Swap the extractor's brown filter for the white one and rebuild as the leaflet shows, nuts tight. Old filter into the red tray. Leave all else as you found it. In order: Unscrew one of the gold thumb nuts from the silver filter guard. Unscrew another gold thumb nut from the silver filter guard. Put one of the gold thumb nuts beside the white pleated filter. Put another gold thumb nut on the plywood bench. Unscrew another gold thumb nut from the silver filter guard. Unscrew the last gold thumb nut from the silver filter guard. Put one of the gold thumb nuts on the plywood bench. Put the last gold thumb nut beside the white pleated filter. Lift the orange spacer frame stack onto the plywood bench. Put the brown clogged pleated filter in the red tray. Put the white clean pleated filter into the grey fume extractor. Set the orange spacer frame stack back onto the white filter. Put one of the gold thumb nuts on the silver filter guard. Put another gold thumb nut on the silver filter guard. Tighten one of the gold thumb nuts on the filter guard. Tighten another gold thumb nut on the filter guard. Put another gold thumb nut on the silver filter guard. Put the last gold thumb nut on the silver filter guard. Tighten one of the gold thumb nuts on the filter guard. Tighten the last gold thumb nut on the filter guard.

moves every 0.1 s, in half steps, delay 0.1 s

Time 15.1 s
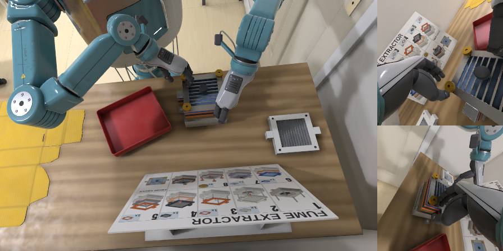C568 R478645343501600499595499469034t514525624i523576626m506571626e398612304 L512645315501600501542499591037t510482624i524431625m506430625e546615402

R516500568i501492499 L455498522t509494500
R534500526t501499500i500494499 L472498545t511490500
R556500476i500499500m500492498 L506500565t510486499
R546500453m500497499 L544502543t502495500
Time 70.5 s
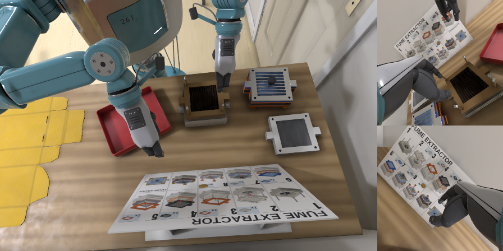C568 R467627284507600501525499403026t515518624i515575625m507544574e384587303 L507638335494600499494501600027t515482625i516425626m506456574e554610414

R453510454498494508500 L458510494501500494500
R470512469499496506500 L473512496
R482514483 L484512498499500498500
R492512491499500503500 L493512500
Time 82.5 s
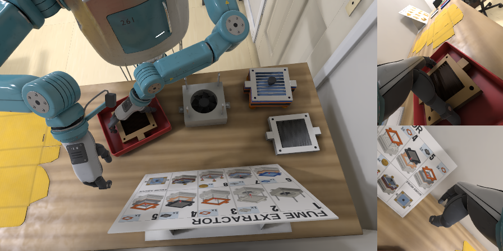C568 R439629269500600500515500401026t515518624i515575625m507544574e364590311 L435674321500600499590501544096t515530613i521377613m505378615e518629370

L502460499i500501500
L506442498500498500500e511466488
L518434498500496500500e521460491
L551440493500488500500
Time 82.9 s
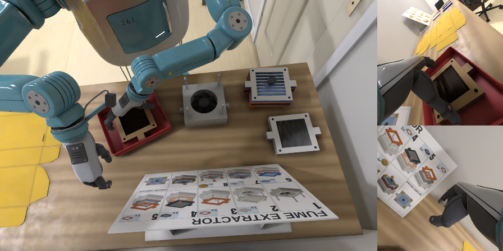C568 R438630269500600500515500401026t515518624i515575625m507544574e364591311 L436665321500600498589501545096t515529613i521378614m505378615e519625369

L583454489500478500500
L604468487500474500500
L610476486502472499500
L610482486502472499500
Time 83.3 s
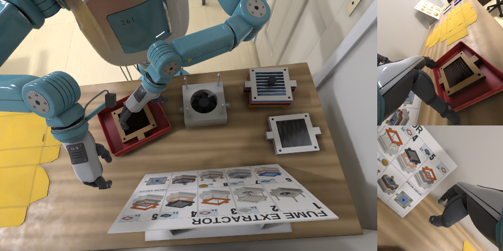C568 R439629269500600500515500401026t515518624i515575625m507544574e364591311 L454656319500600498581501558096t515529613i521378614m505378615e530620372

L610486486500472500500
L610490486500472500500
L612490485501470502500
L610492486503472501500e550486544
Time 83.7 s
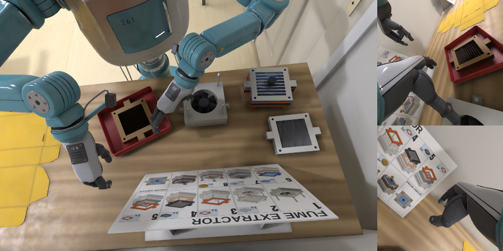C568 R439629269500600500515500401026t515518624i515575625m507544574e364591311 L477653316500600498568501574096t515529613i521378614m505378615e544618382

L610494486502472499500e544484543
L610496486502472499500
L612496485500470500500
L612498485500470500500
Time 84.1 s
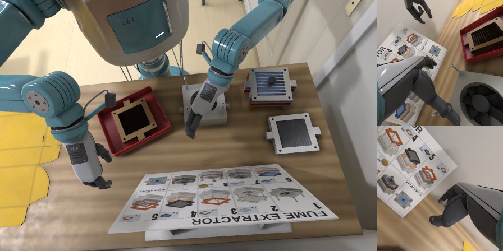C568 R438629269500600500515500401026t515518624i515575625m507544574e364591311 L500652314500600500551500586096t515529613i521378614m505378615e553616391

L612500485500472500500
L610502486500472500500
L610504486499472498500
L610506486501472497500
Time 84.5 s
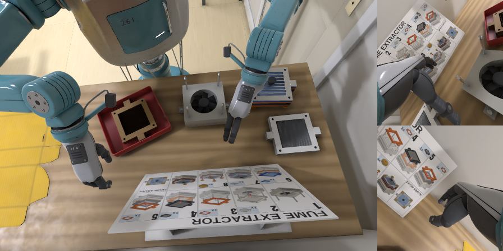C568 R439629269500600500515500401026t515518624i515575625m507544574e364591311 L523652311499600499532501595096t515529613i521378614m505378615e558615399

L612506485502472499500e511488517
L612508485500470500500
L610512486500470500500
L606516486500472500500
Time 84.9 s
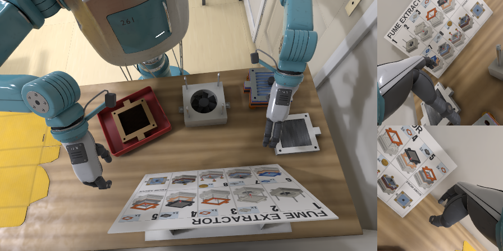C568 R438629269500600500515500401026t515518624i515575625m507544574e364590311 L546653308500600500512500599096t515529613i521378614m505378615e561613402

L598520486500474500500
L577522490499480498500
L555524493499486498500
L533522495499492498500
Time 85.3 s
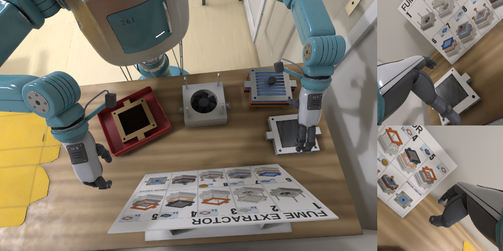C568 R439629269500600500515500401026t515518624i515575625m507544574e364591311 L565658306499600500495500600096t515529613i521378614m505378615e560614401

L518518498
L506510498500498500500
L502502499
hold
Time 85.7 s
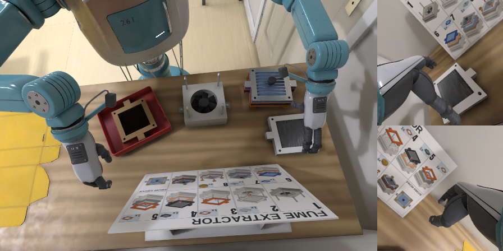C568 R439629269500600500515500401026t515518624i515575625m507544574e364591311 L568661305499600500493500600096t515529613i521378614m505378615e559615401

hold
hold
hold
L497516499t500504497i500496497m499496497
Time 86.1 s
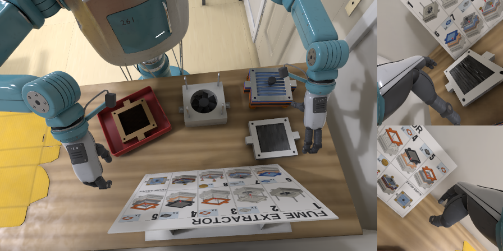C568 R439629269500600500515500401026t515518624i515575625m507544574e364591311 L568661305499600500493500600096t515529613i521378614m505378615e559615401

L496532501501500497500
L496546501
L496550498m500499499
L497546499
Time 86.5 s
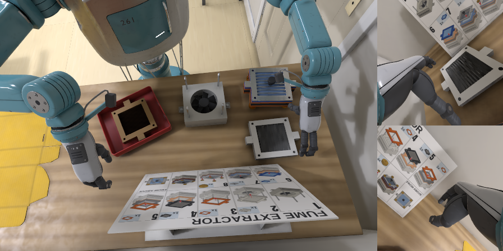C568 R439629269500600500515500401026t515518624i515575625m507544574e364591311 L567667305501600500492500600096t515532610i521375611m504374612e559617401

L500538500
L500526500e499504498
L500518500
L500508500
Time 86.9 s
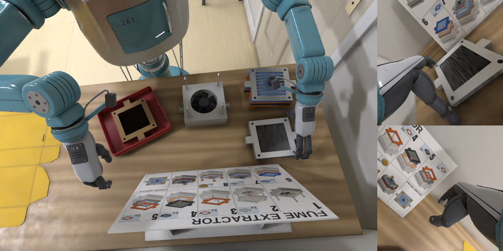C568 R439630269500600500515500401026t515518624i515575625m507544574e364591311 L567675305501600500493500600096t515533610i521374611m504374612e557620400

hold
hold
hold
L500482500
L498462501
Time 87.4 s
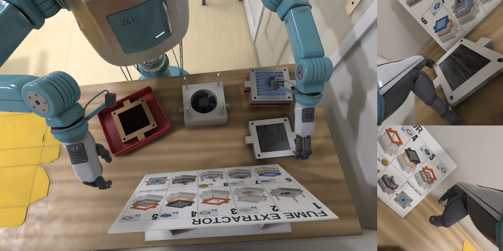C568 R439629269500600500515500401026t515518624i515575625m507544574e364591311 L567675305501600500492500600096t515533610i521374611m504374612e557621400

L492442498
L481434496
L456438491
L436452487
